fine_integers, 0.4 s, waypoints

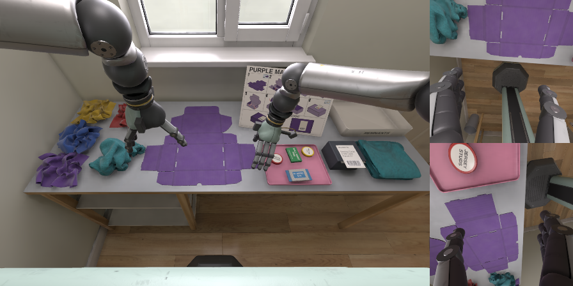R 540 -168 896, -15 21 -97, -99 5 16, 126, tips 0 -75 145, 23 74 147, 0 74 147, -23 74 147. L 456 167 1064, 0 0 -100, 0 -100 0, 126, tips 0 76 145, 23 -74 147, 0 -74 147, -23 -74 147. Base. Head 0 52. Camera 131 0 1479, 61 0 -79, 0 -100 0
54012,-16795,89630,-21046,22531,3925,12610,0,-7533,14508,2303,7365,14673,0,7365,14673,-2303,7365,14673,45581,16671,106362,-31400,-10,37,12610,0,7573,14486,2303,-7403,14656,0,-7403,14656,-2303,-7403,14656,0,0,0,-9,9078

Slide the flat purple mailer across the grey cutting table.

55741,-17074,91160,-22432,21945,2264,12610,0,-7528,14510,2303,7360,14675,0,7360,14675,-2303,7360,14675,45587,16623,106384,-31407,-12,22,12610,0,7573,14486,2303,-7403,14656,0,-7403,14656,-2303,-7403,14656,-13,19,2,-28,9059
